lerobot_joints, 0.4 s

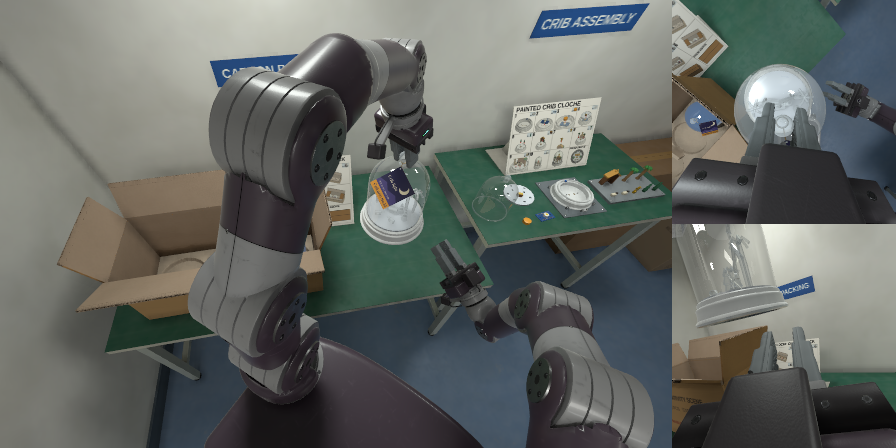R joints -10 74 31 65 -55 -106 12, 515 66 394, 36 86 37, 93 -37 -5, 20. L joints 5 0 19 88 7 53 -19, 494 207 643, 35 -7 -94, -19 -98 0, 22. Torso joints 901. Base. Head 35 52. Camera 5 44 1050, 50 35 -79, 57 -82 0
{"right_j1.pos": -9.6, "right_j2.pos": 74.2, "right_j3.pos": 30.7, "right_j4.pos": 65.2, "right_j5.pos": -55.0, "right_j6.pos": -106.1, "right_j7.pos": 11.7, "right_grip.pos": 22, "left_j1.pos": 5.3, "left_j2.pos": 0.0, "left_j3.pos": 19.4, "left_j4.pos": 88.1, "left_j5.pos": 7.2, "left_j6.pos": 52.5, "left_j7.pos": -19.5, "left_grip.pos": 23, "t1.pos": 901.5, "forward.pos": 0.0, "left.pos": 0.0, "turn_left.pos": 0.0, "pan.pos": 34.9, "tilt.pos": 52.1}

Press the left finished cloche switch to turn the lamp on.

{"right_j1.pos": -20.0, "right_j2.pos": 87.4, "right_j3.pos": 25.5, "right_j4.pos": 51.8, "right_j5.pos": -52.9, "right_j6.pos": -112.6, "right_j7.pos": 14.8, "right_grip.pos": 22, "left_j1.pos": 5.3, "left_j2.pos": -0.1, "left_j3.pos": 19.3, "left_j4.pos": 88.0, "left_j5.pos": 7.1, "left_j6.pos": 52.8, "left_j7.pos": -19.4, "left_grip.pos": 0, "t1.pos": 901.7, "forward.pos": -0.1, "left.pos": -0.2, "turn_left.pos": 0.0, "pan.pos": 34.8, "tilt.pos": 52.1}
